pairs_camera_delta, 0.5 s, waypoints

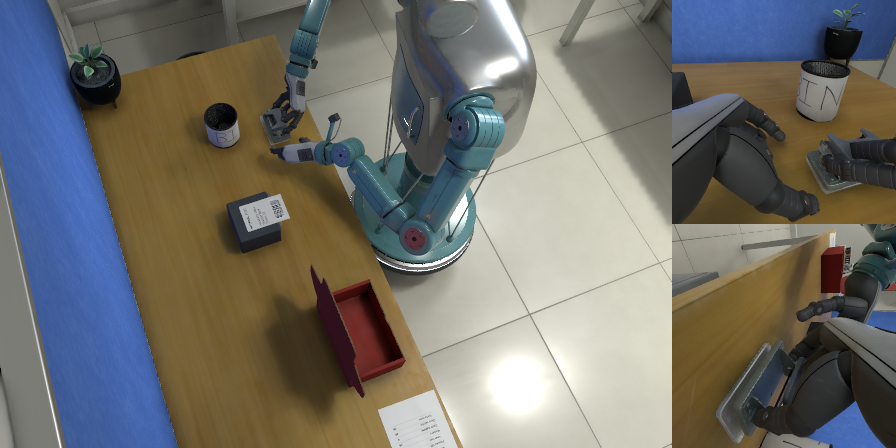R -164 -297 1857, -66 53 53, 38 85 -37, 40, tips 15 13 124, 13 92 123, 7 45 63. L -134 -219 1810, -34 -29 90, 91 -33 24, 48, tips 15 -4 124, 16 -90 125, 6 -44 74. Base. Camera 1600, 6 -42 -90

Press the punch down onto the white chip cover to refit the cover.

R: position x=+0 y=+0 z=+0 rotation rx=+0.1 ry=+0.1 rz=-0.2 grip=-11 thumb thumb_x=+0 thumb_y=+9 thumb_z=-1 index index_x=+2 index_y=-20 index_z=+1 middle middle_x=+0 middle_y=+1 middle_z=-3 | L: position x=+0 y=+0 z=+1 grip=-1 thumb thumb_x=+0 thumb_y=+0 thumb_z=+0 index index_x=+0 index_y=+0 index_z=+0 middle middle_x=+0 middle_y=+0 middle_z=-1 | base forward=+0 left=+0 turn_left=+0.0
